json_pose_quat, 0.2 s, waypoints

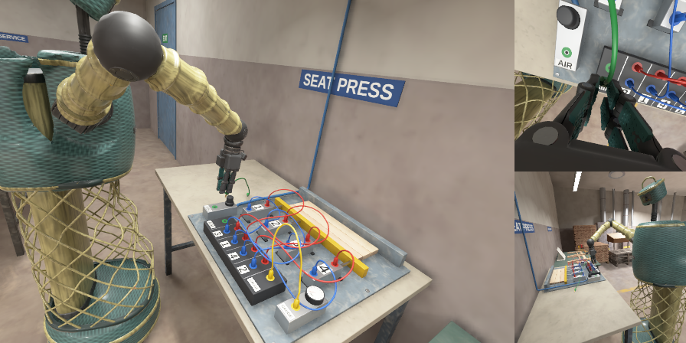R 554 -339 202, -11 -2 -99, 26 -96 -1, 14. Base. Camera 369 -1215 649, 31 87 -38, 95 -29 12
{"arm": {"position": [0.554, -0.339, 0.202], "rotation": [0.005, 0.990, 0.133, -0.055], "gripper": 0.014}, "base": [0.000, 0.000, 0.000]}

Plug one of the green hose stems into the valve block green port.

{"arm": {"position": [0.546, -0.356, 0.159], "rotation": [-0.006, 0.991, 0.129, 0.039], "gripper": 0.000}}
